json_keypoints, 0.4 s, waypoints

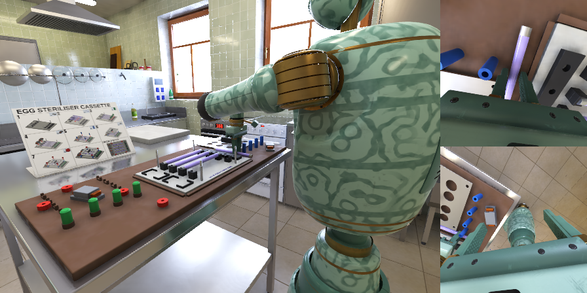R 425 -338 212, 0 0 -100, -58 -82 0, 110. L 501 -41 39, 0 0 -100, -18 98 0, 23. Base. Camera -160 669 323, 71 -65 -26, -68 -73 -3
{"right": {"points": [425.4, -338.2, 332.1, 462.7, -285.1, 212.1, 387.9, -391.5, 212.2]}, "left": {"points": [501.0, -41.7, 158.8, 497.6, -20.1, 38.8, 505.2, -62.4, 38.7]}, "base": [0.0, 0.0, 0.000]}

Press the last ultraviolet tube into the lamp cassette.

{"right": {"points": [425.3, -338.2, 332.1, 462.5, -285.1, 212.0, 387.8, -391.5, 212.2]}, "left": {"points": [500.8, -42.1, 154.8, 499.6, -31.9, 34.9, 503.1, -51.6, 34.8]}, "base": [0.1, 0.1, 0.000]}
